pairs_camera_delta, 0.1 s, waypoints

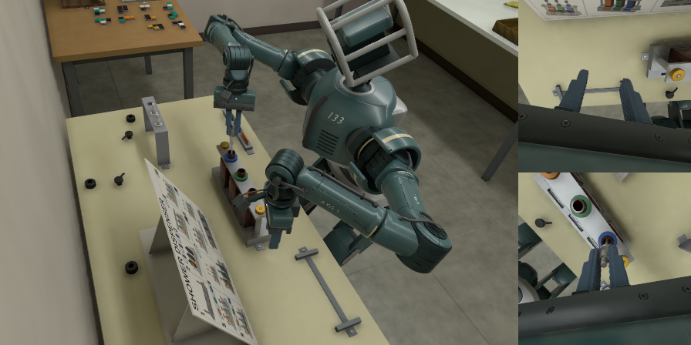R -75 -121 1209, -9 85 53, -100 -9 -3, 12. L 30 141 962, -9 71 70, -10 -70 71, 44. Base. Camera 995, 9 -72 -69

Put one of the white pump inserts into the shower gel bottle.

R: position x=-4 y=+24 z=+24 rotation rx=-0.1 ry=+0.0 rz=+0.0 grip=-12 | L: position x=+0 y=+0 z=+0 rotation rx=-0.2 ry=+0.5 rz=+0.4 | base forward=+0 left=+0 turn_left=+0.0
